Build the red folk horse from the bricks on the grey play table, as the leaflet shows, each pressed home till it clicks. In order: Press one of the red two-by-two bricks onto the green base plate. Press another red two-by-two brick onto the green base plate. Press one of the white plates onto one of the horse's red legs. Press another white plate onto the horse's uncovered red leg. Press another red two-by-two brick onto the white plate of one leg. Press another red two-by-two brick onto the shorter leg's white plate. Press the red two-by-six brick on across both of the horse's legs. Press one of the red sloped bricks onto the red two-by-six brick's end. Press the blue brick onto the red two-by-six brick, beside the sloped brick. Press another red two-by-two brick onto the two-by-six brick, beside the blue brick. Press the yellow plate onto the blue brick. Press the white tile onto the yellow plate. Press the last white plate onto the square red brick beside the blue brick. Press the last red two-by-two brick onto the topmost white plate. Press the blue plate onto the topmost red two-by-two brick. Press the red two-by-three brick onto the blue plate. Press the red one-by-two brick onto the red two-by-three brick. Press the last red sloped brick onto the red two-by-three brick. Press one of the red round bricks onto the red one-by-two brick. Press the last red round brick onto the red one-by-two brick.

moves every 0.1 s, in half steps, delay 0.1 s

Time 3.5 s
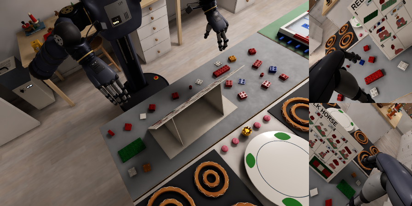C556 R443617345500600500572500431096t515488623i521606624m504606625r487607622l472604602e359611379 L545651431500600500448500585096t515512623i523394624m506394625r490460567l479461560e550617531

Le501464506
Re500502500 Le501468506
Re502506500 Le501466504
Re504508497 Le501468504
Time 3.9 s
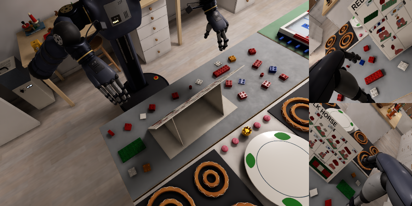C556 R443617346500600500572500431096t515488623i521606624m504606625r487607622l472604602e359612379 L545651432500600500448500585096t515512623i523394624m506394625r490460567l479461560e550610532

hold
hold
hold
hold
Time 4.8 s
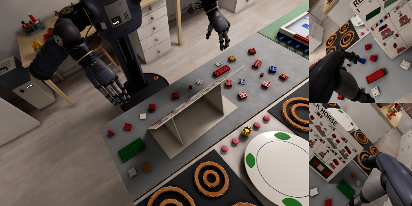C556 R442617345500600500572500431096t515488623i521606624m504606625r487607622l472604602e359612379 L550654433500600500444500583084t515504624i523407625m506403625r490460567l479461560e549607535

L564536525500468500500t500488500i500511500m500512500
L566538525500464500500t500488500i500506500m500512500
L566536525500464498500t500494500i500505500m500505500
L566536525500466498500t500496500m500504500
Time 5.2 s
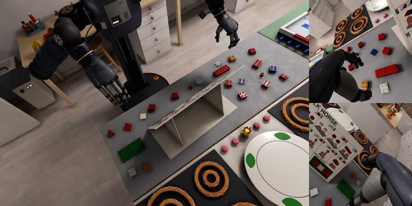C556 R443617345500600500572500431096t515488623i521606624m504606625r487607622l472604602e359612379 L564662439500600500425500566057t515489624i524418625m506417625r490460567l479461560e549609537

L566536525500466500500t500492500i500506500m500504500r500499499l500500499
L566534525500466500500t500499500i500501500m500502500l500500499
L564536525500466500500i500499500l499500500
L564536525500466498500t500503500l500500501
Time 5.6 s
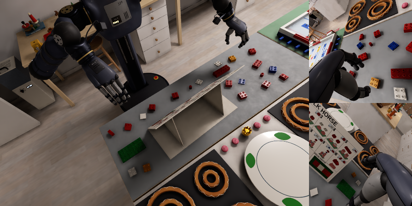C556 R443617345500600500572500431096t515488623i521606624m504606625r487607622l472604602e359612379 L580671445499600500409500542050t515486624i524421625m506420625r490460566l479461559e549611536

L566536525502466498500
L566536525502466500500l501500500e505504475
L566536523500466500500
L564534523500466498500
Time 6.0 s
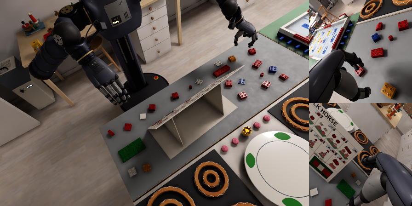C556 R443617345500600500572500431096t515488623i521606624m504606625r487607622l472604602e359611379 L595679451500600500401500517052t515487624i524420625m506420625r490459566l479461560e550613532

R500500500 L560534524500466498500
L556532523500470500500
L543526516500480500500
L528518510500488498500
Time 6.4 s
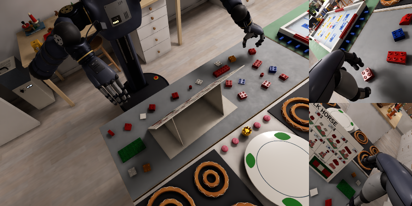C556 R443617345500600500572500431096t515488623i521606624m504606625r487607622l472604602e359611379 L606685455499600500400499496052t515487624i524420625m506420625r490459566l479461560e550616526

L513510504
hold
hold
hold
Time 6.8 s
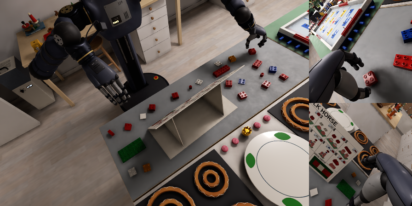C556 R443617345500600500572500431096t515488623i521606624m504606625r487607622l472604602e359611379 L609687456500600500400500493052t515487624i524420625m506420625r490459566l479461560e550617525

L500512498t500495500i500505500m500505500
L499526496
L499532496t500495500i500505500m500505500
L500530498t500496500i500505500m501505500
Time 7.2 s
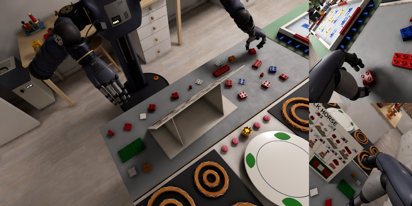C556 R443617345500600500572500431096t515488623i521606624m504606625r487607622l472604602e359611379 L609692455500600500400500493043t515482624i524424625m506425625r490459566l479461560e550618524

L500520500t500496500i500505500m501505500
L500510500t500496500i500505500m500505500
Lt500496500i500505500m500505500
Lt500496500i500505500m500505500
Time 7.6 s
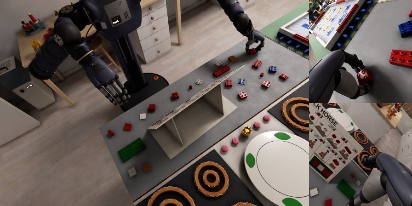C556 R443617345500600500572500431096t515488623i521606624m504606625r487607622l472604602e359611379 L609695455500600500400500493031t515477625i524431625m506431625r490459566l479461560e550620523

Lt500495500i500505500m500505500
Lt499500500i500506500m500503500
Lt500493498i499503499m500503498
Lt501484496i499506498m499506497r500500497l500500498
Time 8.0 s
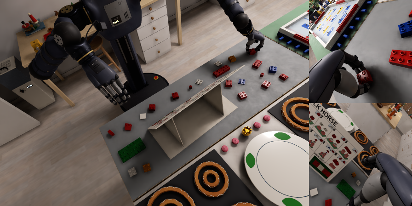C556 R443617345500600500572500431096t515488623i521606624m504606625r487607622l472604602e359611379 L609695455500600500400500493029t515478625i524435626m507434626r490459566l479461560e550620523

Lt503477493i499507497m499508496
Lt502479494i499509497r500500497l501500497
Li499510497m500510497r500500497
Lt502481495l501499497
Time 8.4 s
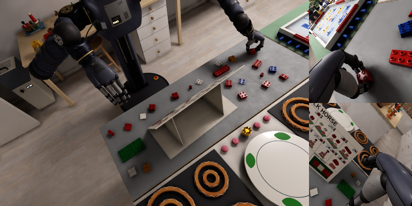C556 R443617345500600500572500431096t515488623i521606624m504606625r487607622l472604602e359611379 L609695455500600500400500493026t515475624i524433625m506434625r490460562l479461556e550620523

Lr500500497
L500498500
L498494500r500500497l500500498
L492482497e502486502
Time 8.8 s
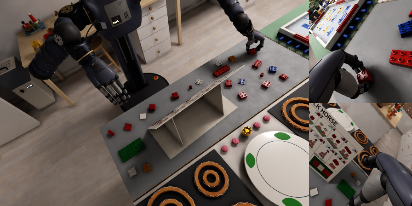C556 R443617345500600500572500431096t515488623i521606624m504606625r487607622l472604602e359611379 L609694455500600500400500493026t515475624i524434625m506434625r491460559l479460554e550619523

L483468490500502500500
L458462476500506500500r499499498l500499498
L432464461500510500500
L419468453500512500500
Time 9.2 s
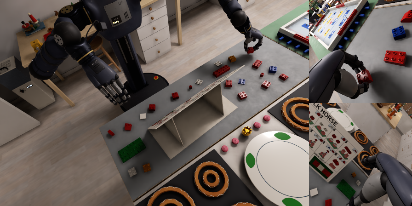C556 R443617346500600500572500431096t515488623i521606624m504606625r487607622l472604602e359611379 L600687450501600500400501497026t515475624i524434625m506434625r490459557l479459552e550616524

L414470449500512502500
L414472449500512502500r500498499l500499499e501492480
L414472449500512500500e502486471
L414474449502514500500
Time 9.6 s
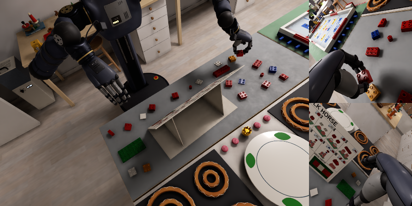C556 R443617346500600500572500431096t515488623i521606624m504606625r487607622l472604602e359612379 L578680437501600500400501508026t515475624i524434625m506434625r490457556l478458551e551614520

L414474449502514502500
L412474450500512502500
L412474450500512500500
L414476449500512500500
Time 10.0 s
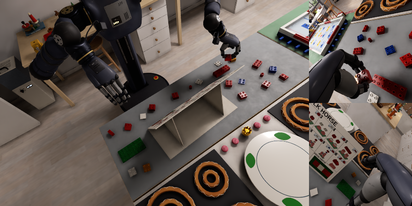C556 R443617345500600500572500431096t515488623i521606624m504606625r487607622l472604602e359612379 L562675428501600500401501516026t515475624i524434625m506434625r490457556l478458551e550614511

L414474449500512502500e492488445
L414474449500512502500
L412476450500512500500
L412476450500512500500
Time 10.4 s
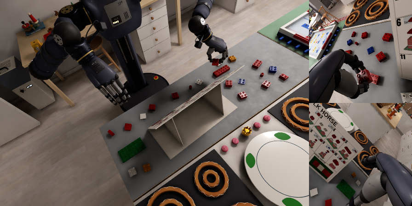C556 R443617345500600500572500431096t515488623i521606624m504606625r487607622l472604602e359611379 L540669415500600500404500526026t515475624i524434625m506434625r490457556l478458551e548612498

L414474449500514500500e479492434
Re498500500 L414474449500514502500e475486433
L414474451500512502500e470486431
L413474452500512500500e466488430
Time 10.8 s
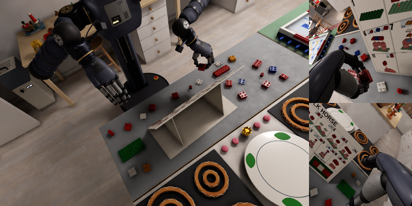C556 R443617345500600500572500431096t515488623i521606624m504606625r487607622l472604602e359611379 L524664406500600500406500535026t515475624i524434625m506434625r490457556l478458551e542610483

L414474449500512500500
L414474449500512500500
L416474451498512500500
L423478456498512500500e456484446
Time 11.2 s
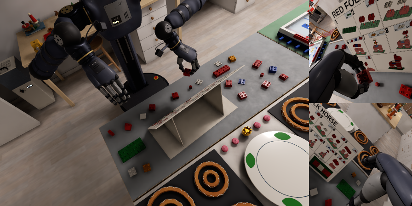C556 R443617345500600500572500431096t515488623i521606624m504606625r487607622l472604602e359611379 L505658394500600500410500543026t515475624i524434625m506434625r490457556l478458551e533608468

L432482463500510500500
L449484471500506500500
L467490480
L484494490498502502500
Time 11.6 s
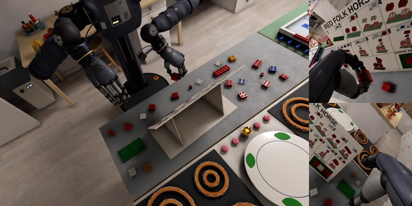C556 R442617345500600500572500431096t515488623i521606624m504606625r487607622l472604602e359611379 L493655387500600500412500548026t515475624i524434625m506434625r490457556l478458551e525606460

hold
L502500502500500500500
hold
B500500499
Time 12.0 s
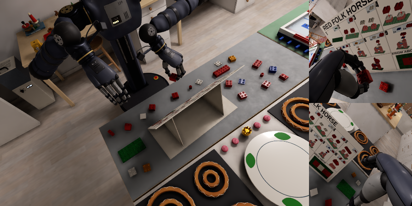C556 R443617345500600500572500431096t515488623i521606624m504606625r487607622l472604602e359611379 L493655387500600500412500548026t515475624i524434625m506434625r490457556l478458551e525606460

B504500492
B510500479
L498502498 B517499464
R497504494 L497502494 B524499451
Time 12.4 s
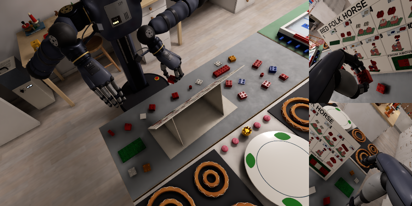C556 R433617339499600500566500425096t515488623i521606624m504606625r487607622l472604602e354611379 L486655377500600500416500555026t515475624i524434625m506434625r490457556l478458551e524606449

B529499441
R495502497 L497500496 B532498434
B534498429
L496500501 B535498429
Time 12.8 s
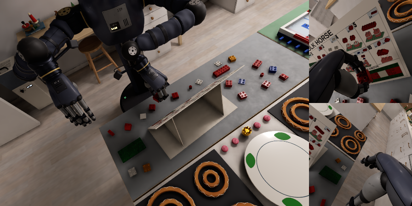C556 R408617327500600500552500415096t515488623i521606624m504606625r487607622l472604602e336611380 L467655354500600500427500569026t515475624i524434625m506434625r490457556l478458551e517606416

B533498432
L500500500 B531498436
B527498445
B521499457
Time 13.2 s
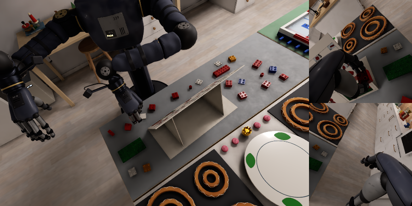C556 R379617318500600500535500406096t515488623i521606624m504606625r487607622l472604602e319611385 L442655334500600500442500581026t515475624i524434625m506434625r490457556l478458551e503606384

R503498504 L503498504 B514499471
R505496503 B507499486
R506496503 L506498503
hold
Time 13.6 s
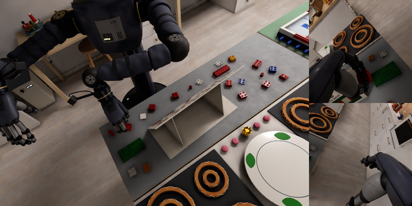C556 R371617317500600500529500404096t515488623i521606624m504606625r487607622l472604602e315611387 L435655329500600500446500584026t515475624i524434625m506434625r490457556l478458551e499606376

hold
hold
hold
hold
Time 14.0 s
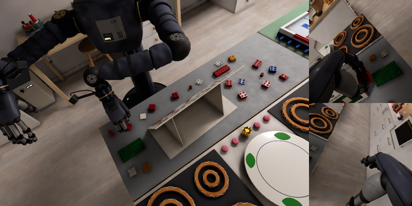C556 R371617317500600500530500404096t515488623i521606624m504606625r487607622l472604602e315611387 L436655329500600500446500584026t515475624i524434625m506434625r490457556l478458551e499606376

hold
B500500500
hold
hold
L500498500
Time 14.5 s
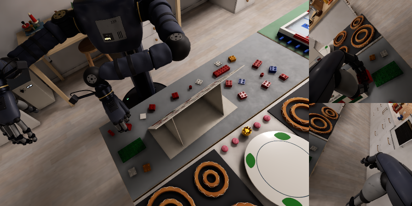C556 R371617317500600500530500404096t515488623i521606624m504606625r487607622l472604602e315611387 L436655329500600500446500584026t515475624i524434625m506434625r490457556l478458551e499606376

L500500500
L497516492
L492538483
L486562472
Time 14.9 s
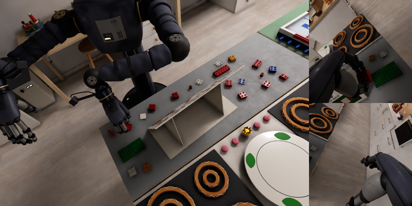C556 R371617317500600500530500404096t515488623i521606624m504606625r487607622l472604602e315611387 L434660327500600500446500584026t515475624i524434625m506434625r490457556l478458551e498608376

L483580462498502502500
L480592458496502503500e469542496
L480592458
L483586462
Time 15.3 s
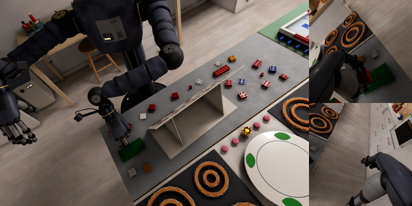C556 R371617317500600500530500404096t515488623i521606624m504606625r487607622l472604602e315611387 L430680317499600499447500585026t515475624i524434625m506434625r490457556l478458551e490618375

L485574468496500503500
L491552479
L494532489
L497516496
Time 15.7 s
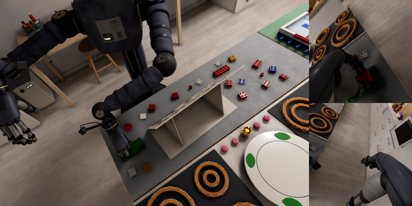C556 R371617317500600500530500404096t515488623i521606624m504606625r487607622l472604602e315611387 L428690313498600498447501585026t515475624i524434625m506434625r490457556l478458551e485625376

L500508500
L500502500
L500502500
L500502500
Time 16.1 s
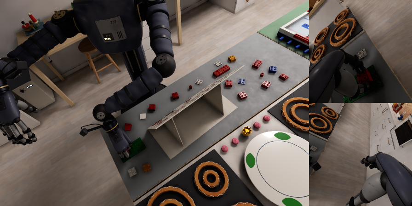C556 R371617317500600500530500404096t515488623i521606624m504606625r487607622l472604602e315611387 L428691313498600498447501585026t515475624i524434625m506434625r490457556l478458551e485626376

hold
hold
L498502500501502496500t502477493i498513496m499512494
L498504500501502494500t503467488i497518494m499517492l500500501
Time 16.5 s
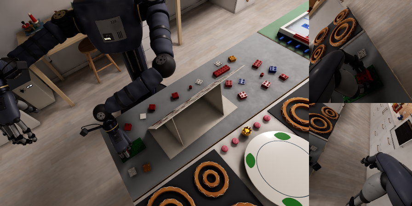C556 R371617317500600500530500404096t515488623i521606624m504606625r487607622l472604602e315611387 L428691313499600498448501585026t515475624i524434625m506434625r490457556l478458551e484626376

L498504500t504465487i497519494m499518492
L500506500
L502506500t504464486
L502508500502500500500
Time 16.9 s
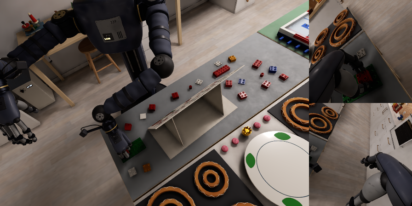C556 R371617317500600500530500404096t515488623i521606624m504606625r487607622l472604602e315611387 L428693313501600498448502585025t515475624i524435625m506435625r490457556l478458551e483626376

L500512500
L500518500
L500526502502500502500
L502530502
